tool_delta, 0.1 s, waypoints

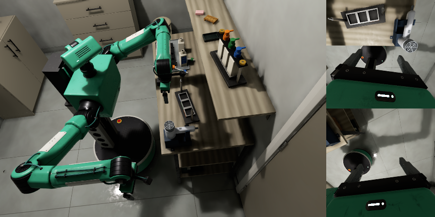R -222 919 234, 0 100 0, -11 0 -99, 110. L -70 917 726, 0 100 0, -9 0 -100, 107. Base. Camera 1250, -8 82 56, 99 10 0

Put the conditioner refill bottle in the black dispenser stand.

R500500500500500500500 L508435516500500476487 B500499500
